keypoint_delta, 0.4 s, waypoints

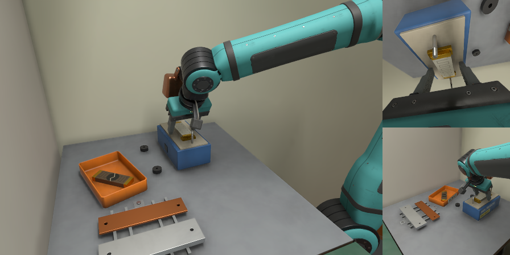R -27 316 688, -21 85 47, -91 0 -41, 61. Camera 402, 0 42 91, 100 0 0

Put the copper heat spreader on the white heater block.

R500479495495500501498500496
